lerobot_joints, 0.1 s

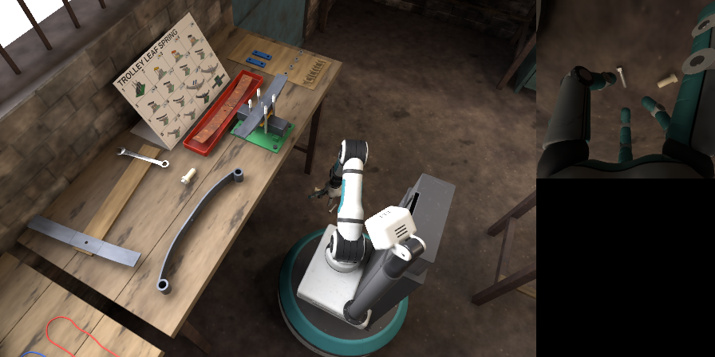R joints 68 57 107 0 16 12, 235 -433 156, 0 0 -100, 17 -99 0, 55, tips 0 -36 146, 112 -37 129, 21 29 146, -21 29 147, -112 -36 129. Torso joints 161. Base. Camera 84 594 1923, 25 -47 -85, -89 -46 0
{"j1.pos": 68.0, "j2.pos": 57.4, "j3.pos": 106.6, "j4.pos": 0.3, "j5.pos": 16.2, "j6.pos": 12.0, "grip.pos": 35, "thumb_x.pos": 0.0, "thumb_y.pos": -35.7, "thumb_z.pos": 146.4, "index_x.pos": 112.5, "index_y.pos": -36.5, "index_z.pos": 129.4, "middle_x.pos": 20.6, "middle_y.pos": 28.7, "middle_z.pos": 146.2, "ring_x.pos": -21.0, "ring_y.pos": 29.0, "ring_z.pos": 146.5, "little_x.pos": -112.3, "little_y.pos": -36.3, "little_z.pos": 129.4, "t1.pos": 161.0, "forward.pos": 0.0, "left.pos": 0.0, "turn_left.pos": 0.0}

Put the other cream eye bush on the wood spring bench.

{"j1.pos": 67.7, "j2.pos": 58.5, "j3.pos": 104.8, "j4.pos": 0.3, "j5.pos": 16.8, "j6.pos": 12.3, "grip.pos": 35, "thumb_x.pos": 0.0, "thumb_y.pos": -35.8, "thumb_z.pos": 146.4, "index_x.pos": 111.9, "index_y.pos": -36.5, "index_z.pos": 129.7, "middle_x.pos": 20.6, "middle_y.pos": 28.8, "middle_z.pos": 146.1, "ring_x.pos": -21.6, "ring_y.pos": 29.5, "ring_z.pos": 146.5, "little_x.pos": -112.4, "little_y.pos": -36.3, "little_z.pos": 129.3, "t1.pos": 160.9, "forward.pos": 0.0, "left.pos": 0.1, "turn_left.pos": 0.0}
